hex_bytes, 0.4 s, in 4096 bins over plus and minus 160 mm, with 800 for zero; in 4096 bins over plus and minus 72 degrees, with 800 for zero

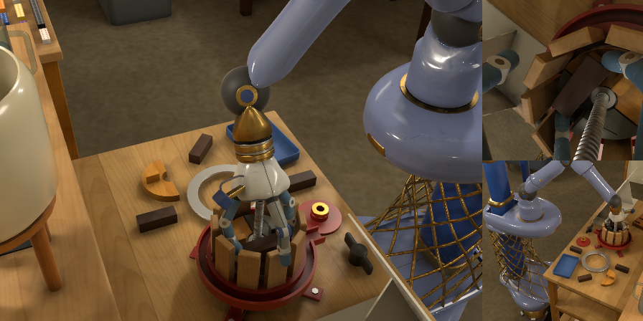R 65 707 574, 18 89 -41, -36 45 82, 88, tips 0 -55 147, 45 25 147, -44 25 147. Base. Camera 843, 2 68 74, 100 -3 0

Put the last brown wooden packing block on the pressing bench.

80A6FB6048008008007C5800800800800800800800800800800800800
